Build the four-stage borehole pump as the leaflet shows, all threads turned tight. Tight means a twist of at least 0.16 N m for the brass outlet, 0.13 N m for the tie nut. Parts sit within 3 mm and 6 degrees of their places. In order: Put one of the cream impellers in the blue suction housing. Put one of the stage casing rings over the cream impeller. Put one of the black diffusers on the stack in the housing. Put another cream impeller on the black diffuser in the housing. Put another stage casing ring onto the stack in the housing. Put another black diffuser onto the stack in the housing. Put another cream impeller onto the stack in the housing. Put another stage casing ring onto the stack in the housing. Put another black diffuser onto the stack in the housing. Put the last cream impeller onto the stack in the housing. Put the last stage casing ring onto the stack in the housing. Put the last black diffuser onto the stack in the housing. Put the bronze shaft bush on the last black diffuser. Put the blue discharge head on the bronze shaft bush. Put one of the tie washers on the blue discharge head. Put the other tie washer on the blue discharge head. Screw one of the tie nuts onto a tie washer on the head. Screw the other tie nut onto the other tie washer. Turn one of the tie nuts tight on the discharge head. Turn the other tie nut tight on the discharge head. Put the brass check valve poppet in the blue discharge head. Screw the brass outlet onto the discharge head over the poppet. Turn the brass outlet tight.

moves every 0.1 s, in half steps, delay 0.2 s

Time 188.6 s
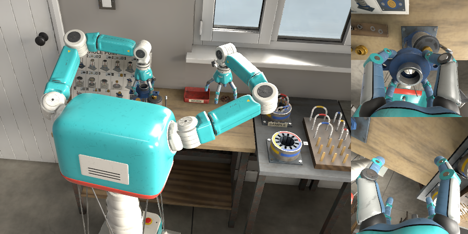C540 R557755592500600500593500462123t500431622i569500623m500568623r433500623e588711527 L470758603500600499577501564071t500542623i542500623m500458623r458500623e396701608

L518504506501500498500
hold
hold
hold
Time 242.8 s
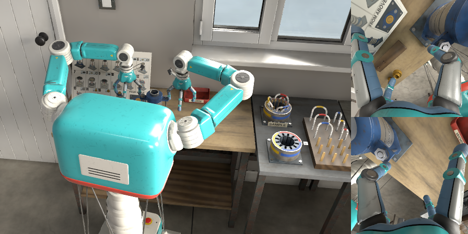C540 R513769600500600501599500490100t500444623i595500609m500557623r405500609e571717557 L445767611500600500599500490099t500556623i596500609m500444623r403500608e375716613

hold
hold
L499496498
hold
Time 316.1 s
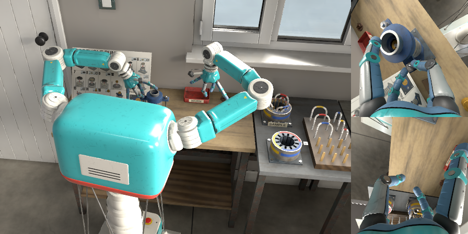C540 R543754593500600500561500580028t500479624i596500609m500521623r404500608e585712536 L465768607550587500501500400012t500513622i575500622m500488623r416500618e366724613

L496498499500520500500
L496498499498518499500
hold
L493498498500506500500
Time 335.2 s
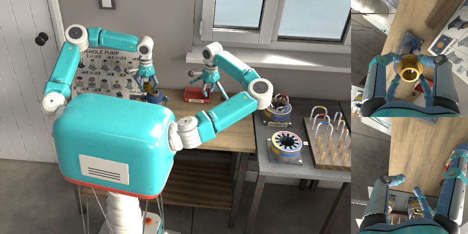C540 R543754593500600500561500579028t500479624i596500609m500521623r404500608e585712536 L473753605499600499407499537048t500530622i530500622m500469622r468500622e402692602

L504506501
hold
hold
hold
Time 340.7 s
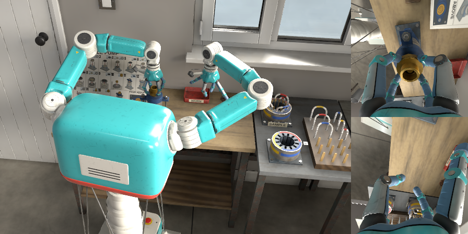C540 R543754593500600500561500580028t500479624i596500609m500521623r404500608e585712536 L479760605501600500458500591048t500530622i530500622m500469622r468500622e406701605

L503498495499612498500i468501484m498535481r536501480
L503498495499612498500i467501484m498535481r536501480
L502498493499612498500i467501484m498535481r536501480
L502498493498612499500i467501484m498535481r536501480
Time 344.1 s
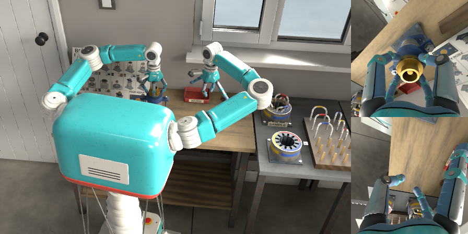C540 R543754593500600500561500580028t500479624i596500609m500521623r404500608e585712536 L479761605500600501400500498054t500533622i533500622m500466622r465500623e408721610

Lt500502501
L499496498500492500500
L499496498500454500500i501500500
L498498499501414502500
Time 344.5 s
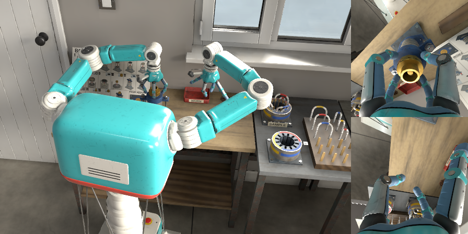C540 R543754593500600500561500580028t500479624i596500609m500521623r404500608e585712536 L479761605500600501400500498065t500539623i539500623m500461623r461500623e408721610

L499498498501396502500
L499496498501392502500
L499496496501392502500
L499496498502390501500
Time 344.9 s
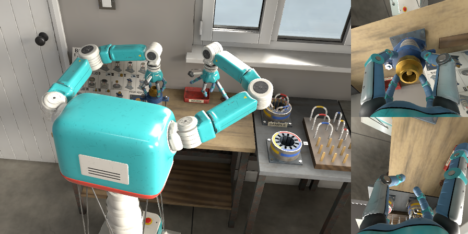C540 R543754593500600500561500580028t500479624i596500609m500521623r404500608e585712536 L479761605499600501410500456066t500540623i539500623m500461623r461500623e409719610

L499498498502390501500
L499498498500392500500
L501496498500392500500
L501496498500390500500
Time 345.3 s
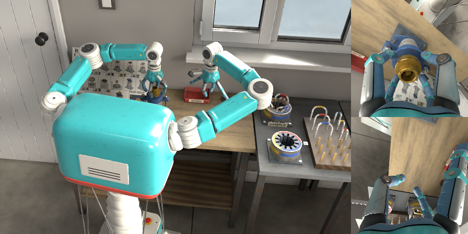C540 R543754593500600500561500580028t500479624i596500609m500521623r404500608e585712536 L479761605498600501481500402066t500540623i539500623m500461623r461500623e409717610

L499498498501390502500
L499498498501392502500
L499496498500392500500
L499496498500392500500
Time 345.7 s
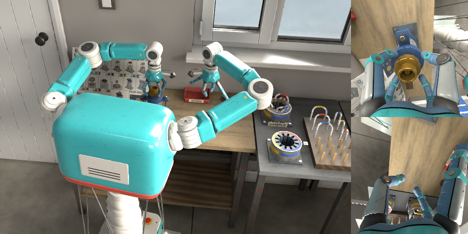C540 R543754593500600500561500580028t500479624i596500609m500521623r404500608e585712536 L479761605498600499559500419066t500540623i539500623m500461623r461500623e409715609

L500498500501392502500
L502498499501392502500
L500498500501390502500e497476495
L499496498501390502500
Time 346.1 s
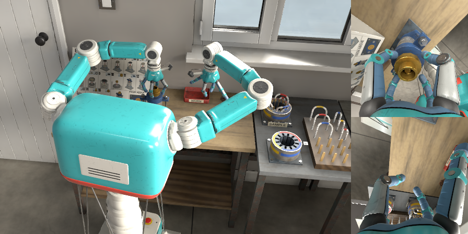C540 R543754593500600500561500580028t500479624i596500609m500521623r404500608e585712536 L479761605500600498599500488066t500540623i539500623m500461623r461500623e408713609

L499496498501392502500
L499498498500392500500
L498498501502390499500
L498496501501390502500
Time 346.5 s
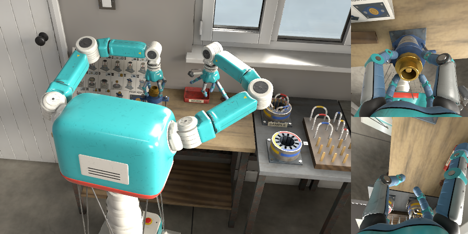C540 R543754593500600500561500580028t500479624i596500609m500521623r404500608e585712536 L479761605501600498576501565066t500540623i539500623m500461623r461500623e407708608

L499496498501392502500
L500496500501392502500
L498498499500392500500
L498498499500392500500
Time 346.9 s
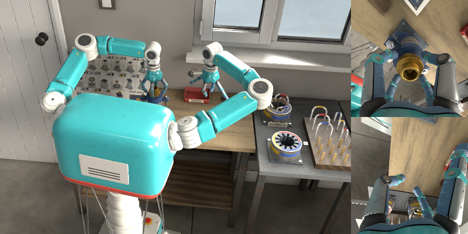C540 R543754593500600500561500580028t500479624i596500609m500521623r404500608e585712536 L479761605502600500504500600066t500540623i539500623m500461623r461500623e406704607

L499496498501390502500
L499496498501394502500
L499498496500418500500
L498498499500440500500
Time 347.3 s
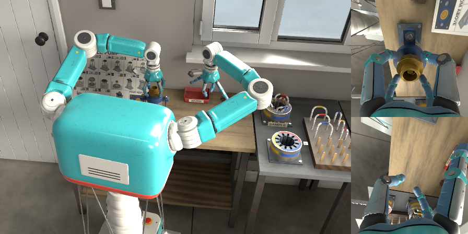C540 R543754593500600500561500580028t500479624i596500609m500521623r404500608e585712536 L479761605501600501430500571066t500540623i539500623m500461623r461500623e407699604

L499498498500450500500
L501498496501454502500e514456469
L498498494501454502500e532408427
L499494498500448500500e549396396
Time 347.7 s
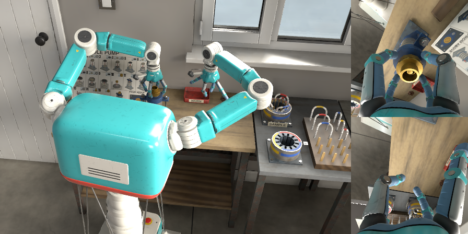C540 R543754593500600500561500580028t500479624i596500609m500521623r404500608e585712536 L479761605501600502404500526066t500540623i539500623m500461623r461500623e407696603

L500494500500442500500e558420391
L499496502502442499500e560448399
L499496504502458499500e541472431
L498496501
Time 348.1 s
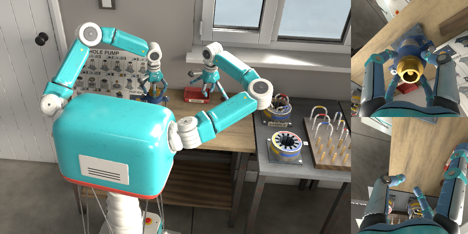C540 R543754593500600500561500579028t500479624i596500609m500521623r404500608e585712536 L479761604499600501401499488066t500540623i539500623m500461623r461500623e417677583

hold
L498498499500500500500
hold
hold
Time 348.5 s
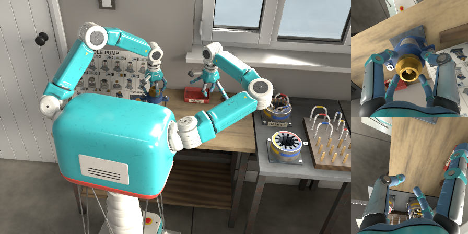C540 R543754593500600500561500580028t500479624i596500609m500521623r404500608e585712536 L479761605499600502405500469066t500540623i539500623m500461623r461500623e423673574

L499498498
hold
L501500498
hold
L499498498
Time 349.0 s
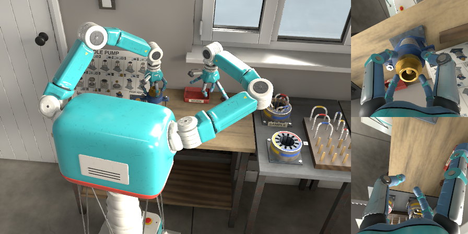C540 R543754593500600500561500580028t500479624i596500609m500521623r404500608e585712536 L479761605499600502405500469066t500540623i539500623m500461623r461500623e423673574

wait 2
Lt500494500i494500500m500506500r505500501
Lt500488500i488500500m500512500r511500501
Lt500488500i488500500m500512500r512500500
Lt500495499i493500499m500507499r507500499
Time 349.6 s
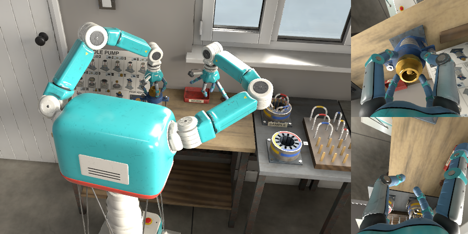C540 R543754593500600500561500579028t500479624i596500609m500521623r404500608e585712536 L479761605499600502405500469061t500537623i537500623m500463623r462500623e423673574

Lt500487495i481500493m500521492r519500493
Lt500477489i467500483m500535482r533500483
L499498498500514500500t500473486i462500478m500539477r538500478
L499496498500554500500i463500479m500538478r537500479
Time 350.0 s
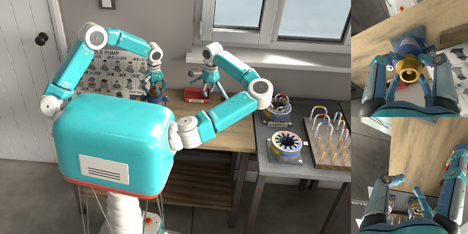C540 R543754593500600500561500579028t500479624i596500609m500521623r404500608e585712536 L479761605499600502405500469050t500531623i531500623m500468623r468500623e423673574

L499496498500592500500i464500480m500538479r536500480
L499496498499606498500
L499496498499608498500
L501496498500610500500
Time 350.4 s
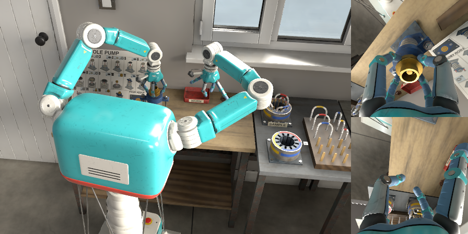C540 R543754593500600500561500580028t500479624i596500609m500521623r404500608e585712536 L479761605500600502401500517048t500530622i531500622m500468623r469500622e420675579

L501496498500610500500
L501496496500610500500
L501496496499610498500
L503496495499608498500
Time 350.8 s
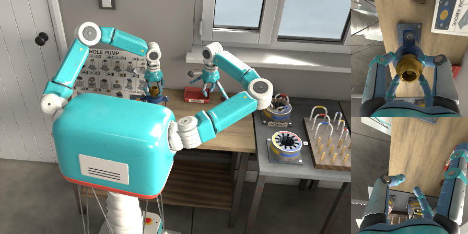C540 R543754593500600500561500580028t500479624i596500609m500521623r404500608e585712536 L479761605501600501446500584048t500530622i531500622m500468623r469500622e414679587

L503496495500608500500e490524523
L502496493500610500500
L502496493499610498500
L502496493499610498500
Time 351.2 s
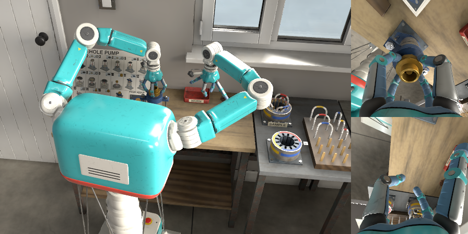C540 R543754593500600500561500580028t500479624i596500609m500521623r404500608e585712536 L479761605501600500515500599048t500530622i531500622m500468623r469500622e411685594

L500496492499610498500
L500496492498610499500e496524518
L500496492498610501500
L500496492500608500500
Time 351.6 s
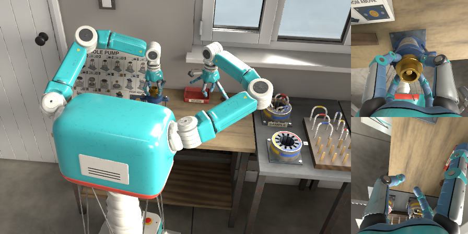C540 R543754593500600500561500580028t500479624i596500609m500521623r404500608e585712536 L479761605501600499588500547048t500530622i531500622m500468623r469500622e409691600

L500496492499610498500
L499496490498610499500
L497496490498610501500
L497496490498610501500e498520509
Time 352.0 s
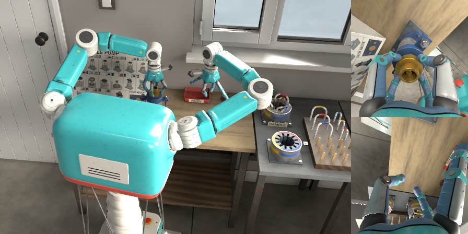C540 R543754593500600500561500580028t500479624i596500609m500521623r404500608e585712535 L479761605499600499594500467048t500530622i531500622m500468623r469500622e408697603

L497496490498610499500e500514506
L498496492498610501500
L498496492500610500500
L496496493498610501500
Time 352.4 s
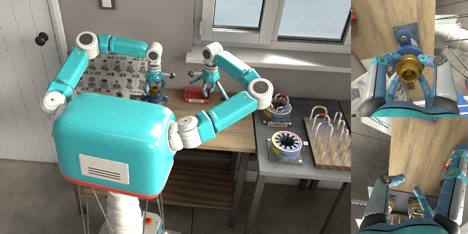C540 R543754593500600500561500580028t500479624i596500609m500521623r404500608e585712536 L479761605499600500540500408048t500530622i531500622m500468623r469500622e408701605

L496496493498610501500
L496496493498610501500
L497496495498610501500e497514505
L498496494498610501500
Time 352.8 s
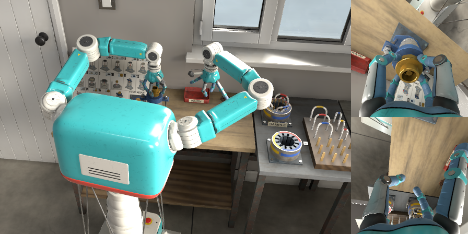C540 R543754593500600500561500580028t500479624i596500609m500521623r404500608e585712536 L479762605499600501460501409048t500530622i531500622m500468623r469500622e408706607

L498496494500610500500
L498496494500610500500
L498496494498598501500
L498496494498556501500
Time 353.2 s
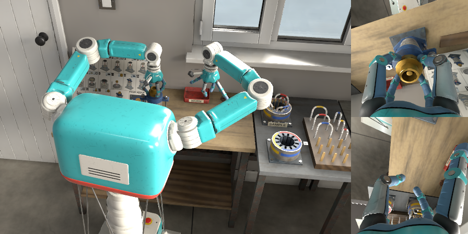C540 R543754593500600500561500579028t500479624i596500609m500521623r404500608e585712536 L479762605500600502405501468048t500530622i531500622m500468623r469500622e407710608

L498496494500518500500
hold
hold
Lt500483494i475500489m501527489r525500490
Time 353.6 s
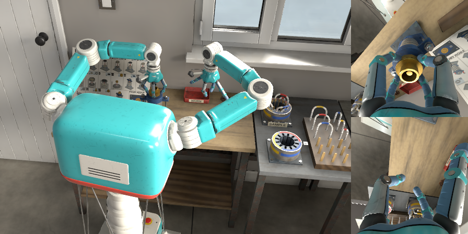C540 R543754593500600500561500579028t500479624i596500609m500521623r404500608e585712536 L479762606501600502400501503048t500530622i531500622m500468623r469500622e407712609

Lt500496499i493500499m500507499r506500499
Lt500501500i501500500m500499500r499500500
Lt500502500i502500500m500498500r498500500
Lt500503500i503500500m500497500r498500500
Lt500505500i506500500m500495500r496500500
Lt500506500i506500500m500495500r495500500
Li505500500r495500500
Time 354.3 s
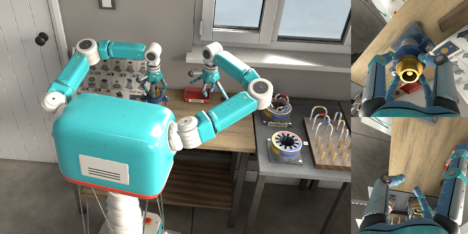C540 R543754593500600500561500579028t500479624i596500609m500521623r404500608e585712536 L479761605501600502400500503055t500533623i533500623m500465623r465500623e407712609

Lr497500500
Lr499500500
L499498498500486500500t500501501
L499498496500442500500e501484496
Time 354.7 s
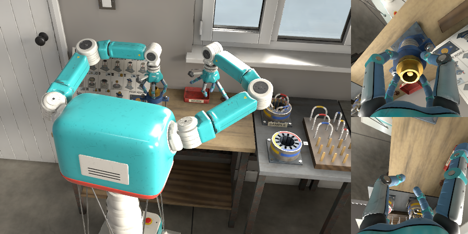C540 R543754593500600500561500579028t500479624i596500609m500521623r404500608e585712536 L479762605500600502400500502064t500539623i539500623m500461623r460500623e407712609

L499496496501404502500
L499496496501390502500
L499498496500386500500
L501498498500386500500
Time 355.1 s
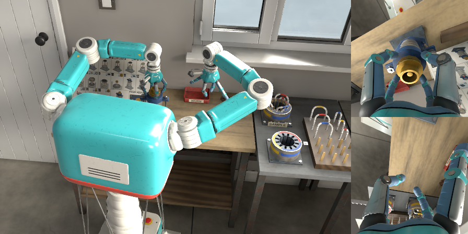C540 R543754593500600500561500579028t500479624i596500609m500521623r404500608e585712536 L479761605499600502407500464066t500540623i539500623m500460623r460500623e407709608

L501496498501386502500
L501496496501386502500
L501498498500386500500e502478491
L501496498500386500500
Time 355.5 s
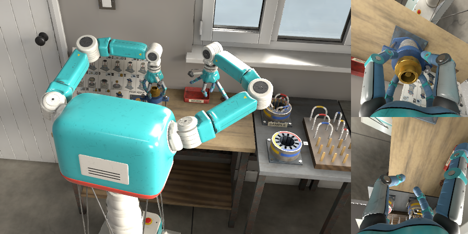C540 R543754593500600500561500580028t500479624i596500609m500521623r404500608e585712536 L479761604498600501467500406066t500540623i539500623m500460623r460500623e408706607

L501496498501386502500
L499498498501386502500
L500498500500386500500
L502496499502386499500e499474488
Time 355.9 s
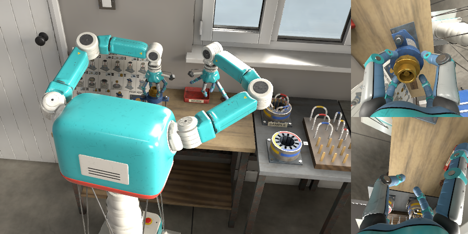C540 R543754593500600500561500580028t500479624i596500609m500521623r404500608e585712536 L479761604498600499550500413066t500540623i539500623m500460623r460500623e409702605

L502496499501386502500
L502496499501386502500
L500498500501386502500e504472482
L498498501500386500500
